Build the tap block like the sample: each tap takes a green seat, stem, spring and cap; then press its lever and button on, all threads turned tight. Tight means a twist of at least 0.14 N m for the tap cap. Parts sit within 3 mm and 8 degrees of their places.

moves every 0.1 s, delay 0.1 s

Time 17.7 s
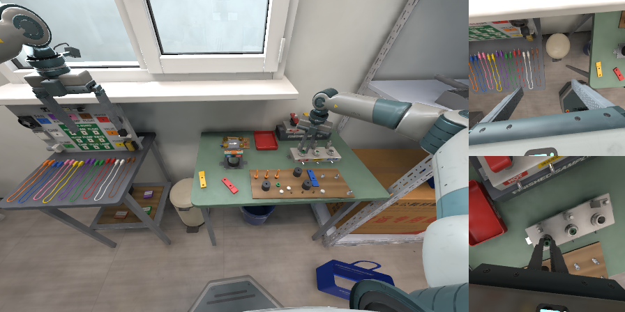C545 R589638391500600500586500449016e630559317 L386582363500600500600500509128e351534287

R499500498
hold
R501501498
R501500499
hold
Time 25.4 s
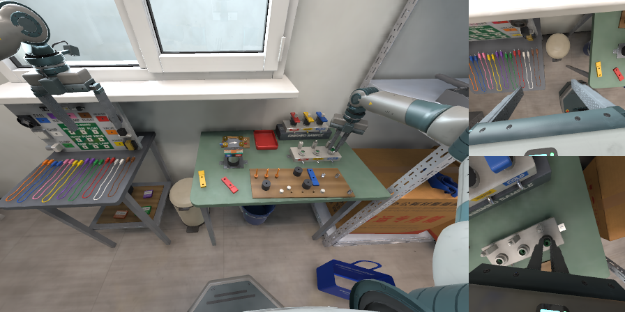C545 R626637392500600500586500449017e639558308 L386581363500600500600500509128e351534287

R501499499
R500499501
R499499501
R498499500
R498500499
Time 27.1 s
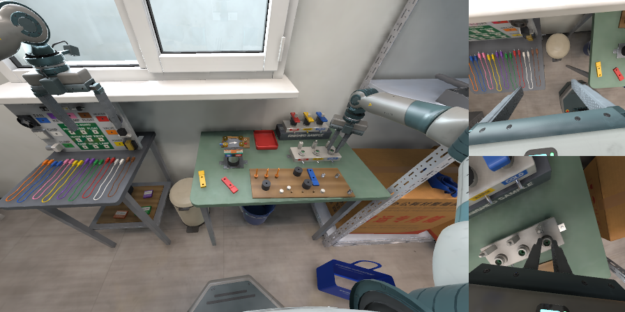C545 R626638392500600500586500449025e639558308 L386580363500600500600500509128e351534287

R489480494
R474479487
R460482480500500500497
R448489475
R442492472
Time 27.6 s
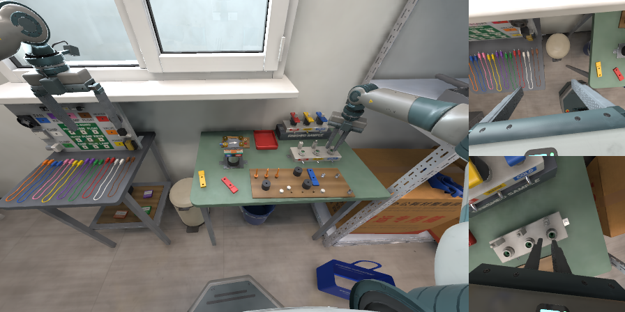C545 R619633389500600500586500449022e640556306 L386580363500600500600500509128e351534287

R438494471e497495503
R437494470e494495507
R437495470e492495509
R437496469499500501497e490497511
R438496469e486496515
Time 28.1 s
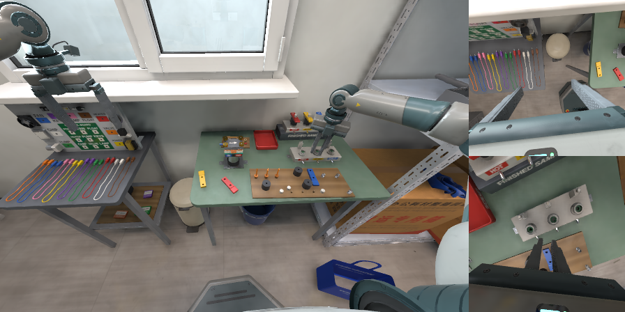C545 R592630377501600500586500449022e639554308 L386581363500600500600500509128e351534288

R438495470e483496518
R438494470
R438495470
R439496470
R441498471
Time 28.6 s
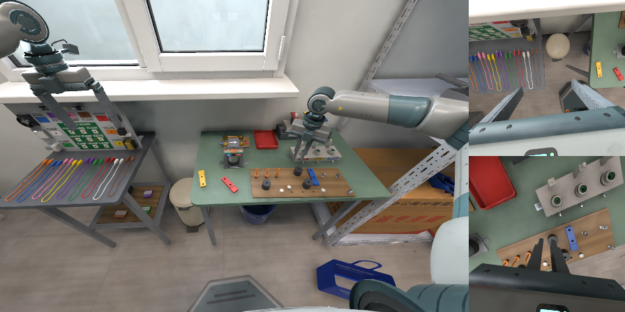C545 R569628367500600500586500449019e634552313 L386580363500600500600500509128e351533288

R452502476500500500497
R466506482
R481505490
R491503495
hold
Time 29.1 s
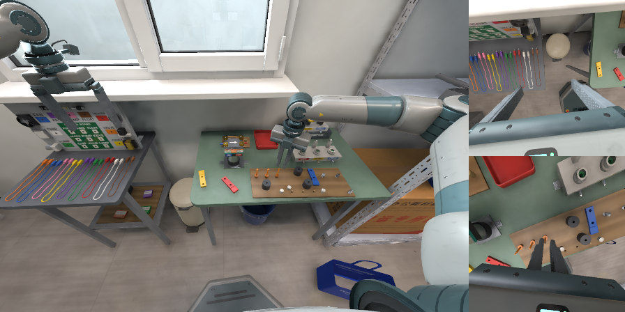C545 R550629359501600500586499449016e626552322 L386580363500600500600500509128e352533287

hold
hold
hold
R501499499
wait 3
R500508499e498502502 Le500497502
R500517499e499507502
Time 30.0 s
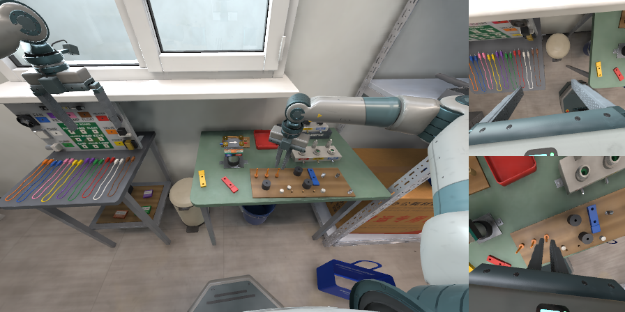C545 R550630359501600500586500449016e626552322 L386580363500600500600500509128e352533287

R500523499e498511503
R500523499e497510503
R500515499e497508502
hold
hold
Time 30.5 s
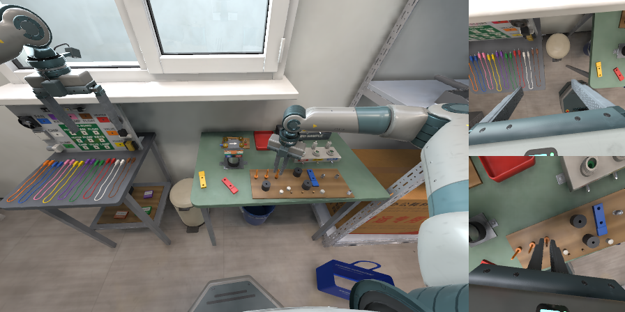C545 R550639359501600500586499449016e625557322 L386582363500600500600500509128e351534287

R500500499500500501484
hold
hold
hold
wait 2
R502490500
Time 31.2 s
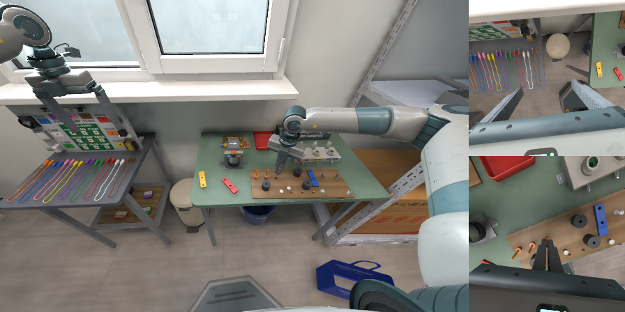C545 R550640359500600500586500449005e625558322 L386582363500600500600500509128e351534287

R505481502
R518477510
R532479518
R546484526
R555488532
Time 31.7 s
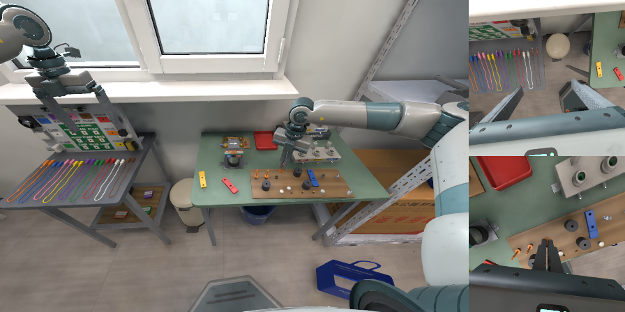C545 R556633363500600500586500449005e628555320 L386582363500600500600500509128e351534287

R559490535e516495485
R561491535
R561491535501500499500
R561492535
R560492535
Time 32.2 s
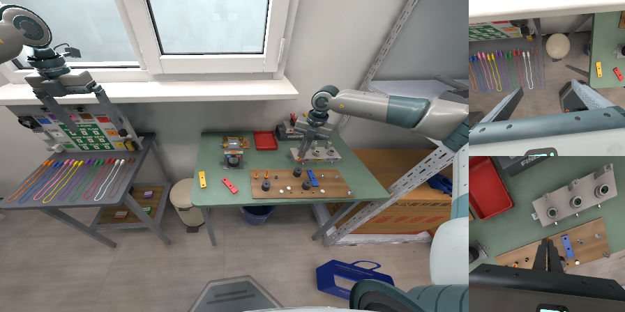C545 R580630376499600499586500449005e635554312 L386582363500600500600500509128e351534287

R560493535
R557494533
R552497530
R538503521
R522509512
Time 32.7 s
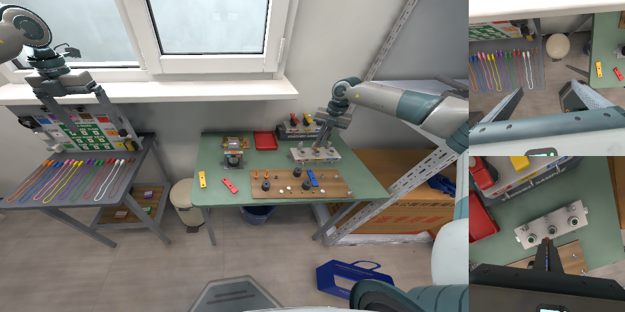C545 R605628390499600499586500449005e637554311 L386582363500600500600500509128e351534287

R509509505
Re496499504
hold
R500499499
hold
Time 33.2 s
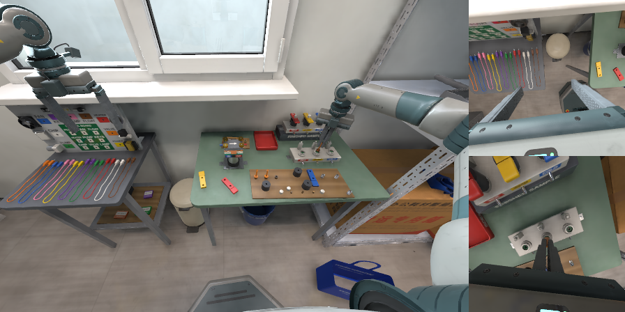C545 R607630392500600500586500449005e636555311 L386582363500600500600500509128e351534287

hold
R500502499
R500505499
R500507499
R499505499
R499503499
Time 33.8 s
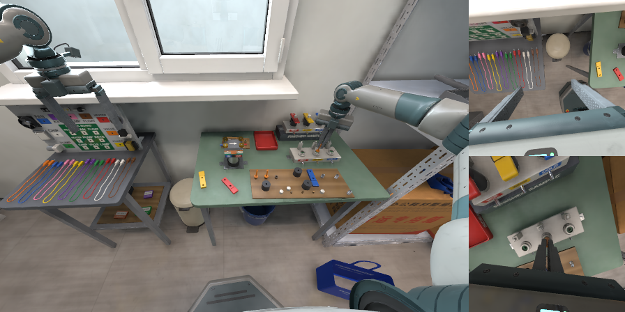C545 R607632391500600500586500449005e636555311 L386582363500600500600500509128e351534287

R499502499
R500502499
R500503499
R500504499
R500504499
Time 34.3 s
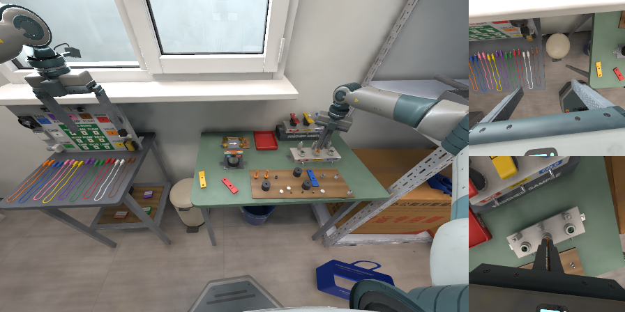C545 R607633391500600500586500449005e636556311 L386582363500600500600500509128e351534287

hold
hold
hold
hold
R500499498500500500511
hold
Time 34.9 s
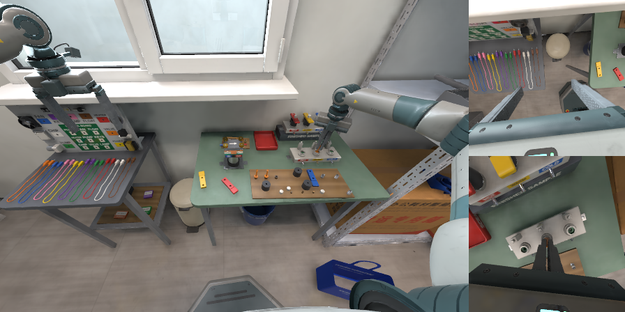C545 R607634392500600500586500449005e636556312 L386582363500600500600500509128e351534287

hold
hold
R500491499
R500477499
R496463498
R489453495
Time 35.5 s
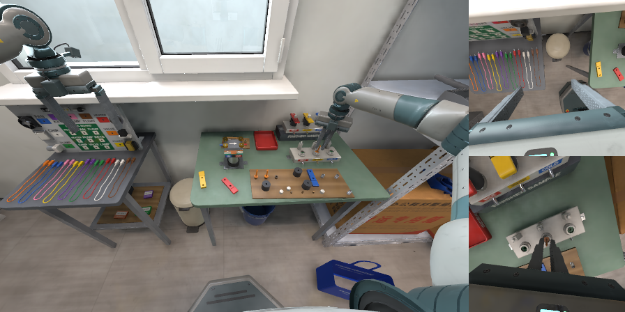C545 R607631391500600500586500449016e636554311 L386582363500600500600500509128e351534287

R475457489
R459471482
R445487476
R438498472e489495511
R434502471
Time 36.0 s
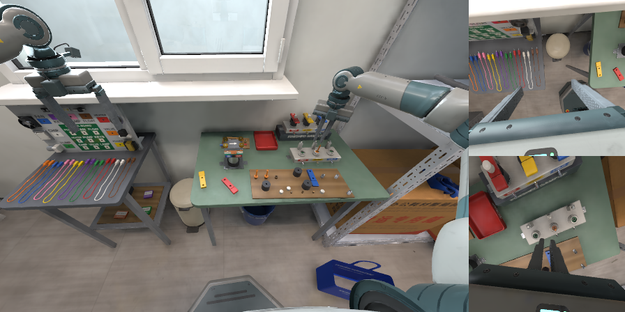C545 R593619386500600500586500449016e635550312 L386582363500600500600500509128e351534287

R434504470
R433505469
R433505469
R433505469
R433505470e470497524
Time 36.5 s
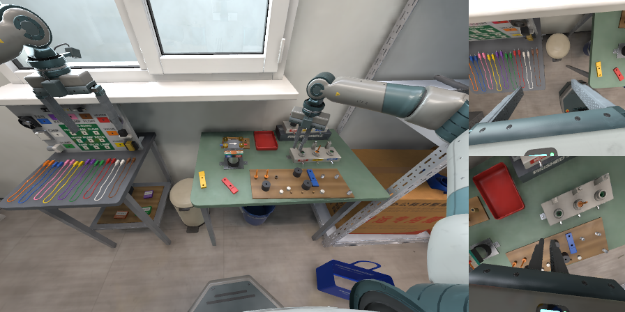C545 R569621376501600500586500449016e630549317 L386582363500600500600500509128e351534287

R433505470
R433504470
R435507470
R437512471
R447518476
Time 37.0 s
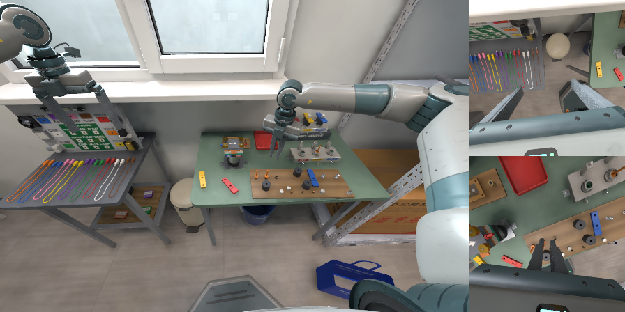C545 R542623365501600500586500449016e617548328 L386582363500600500600500509128e351534287

R464524483
R480522490
R492515495
hold
hold
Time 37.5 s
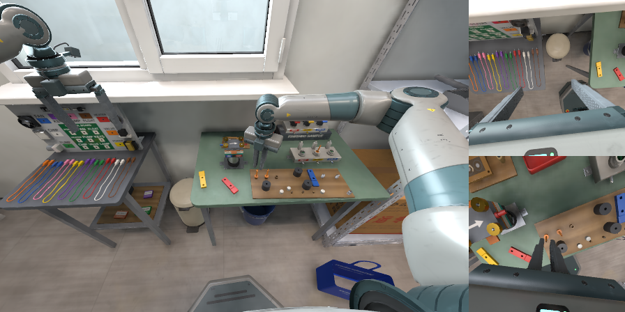C545 R527631359501600500586499449016e607553334 L386582363500600500600500509128e351534287

hold
R501499499
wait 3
R502499499
hold
hold
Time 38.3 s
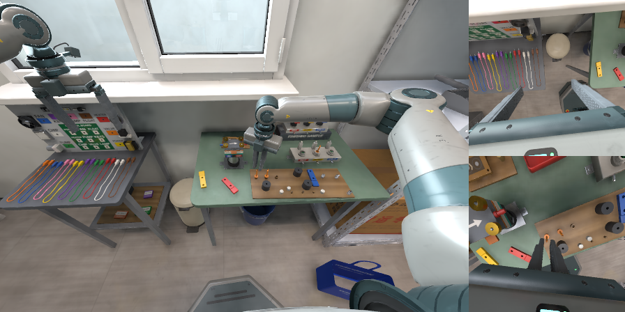C545 R527631359500600500586500449016e607553334 L386582363500600500600500509128e351534287

hold
hold
R500508499
R500517499
R500523499e497512502
R500522500e497510502
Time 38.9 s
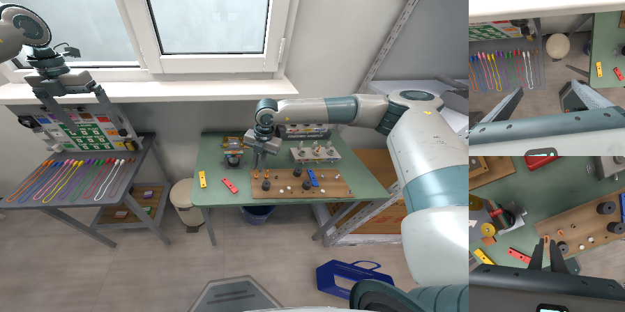C545 R527634359500600500586500449016e607554334 L386582363500600500600500509128e351534287

R501515499
R501508499
hold
R501500499500500500484
hold
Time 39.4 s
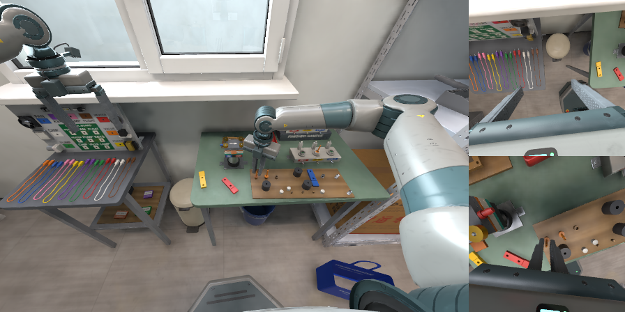C545 R527640359500600500586500449013e607557334 L386582363500600500600500509128e351534287

hold
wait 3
R501488500
R504476501
R513461507
R523454511
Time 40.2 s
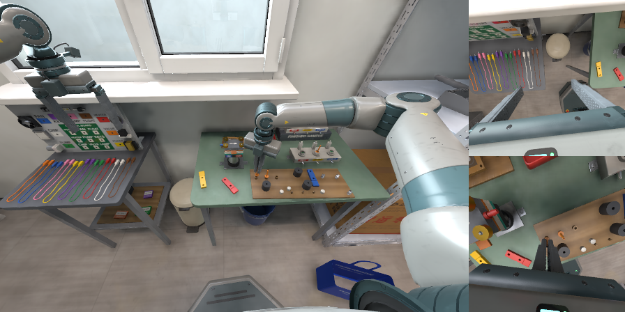C545 R527635359500600500586500449005e607556334 L386582363500600500600500509128e351534287

R530460515
R534472517
R541486521
R550496526e527499483
R558501530e529502481
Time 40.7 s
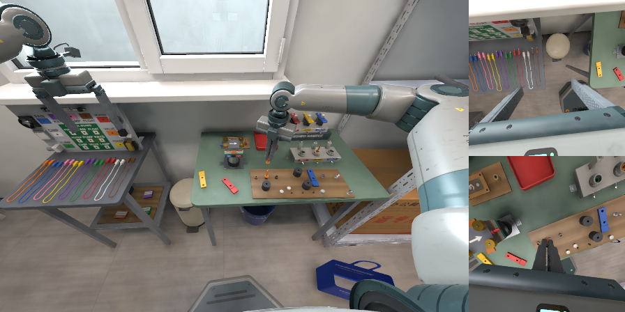C545 R540623366500600500586500449005e615549329 L386582363500600500600500509128e351534287

R562503532e526502482
R563504533
R563504533
R563503533
R563504533
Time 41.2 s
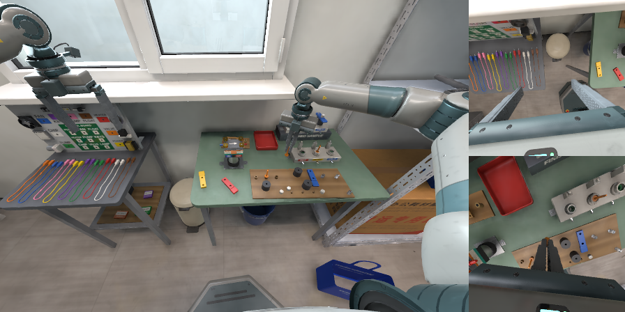C545 R565625379500600499586500449005e626550321 L386582363500600500600500509128e351534287

R561505532
R556507529
R541510521
R524512512
R511510505
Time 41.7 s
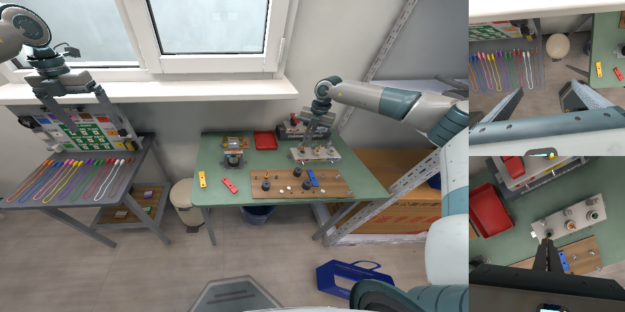C545 R588628390500600499586500449005e630554317 L386582363500600500600500509128e351534287

R504506501
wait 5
R499499499
hold
hold
R499502499
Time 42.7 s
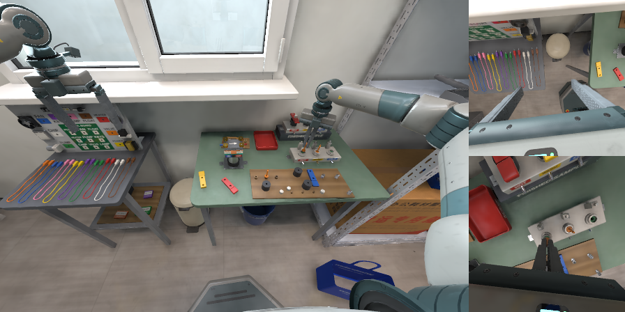C545 R589630391500600500586500449005e631555317 L386582363500600500600500509128e351534287

R499505499
R500506499
R500505499
R500504499
hold
